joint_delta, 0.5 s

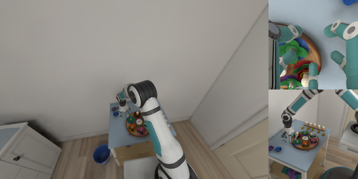R joints -22 43 95 -5 41 68, 601 204 91, 4 -5 -100, 74 -67 6, 66, tips 0 -41 147, 39 -12 147, 24 33 147, -24 33 147, -39 -13 147. Torso joints 676. Base. Camera 28 177 873, 77 -10 -63, -13 -99 0

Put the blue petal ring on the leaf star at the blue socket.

R444625277507611723501t500500500i500500500m500500500r500499500l500500500 B500500500
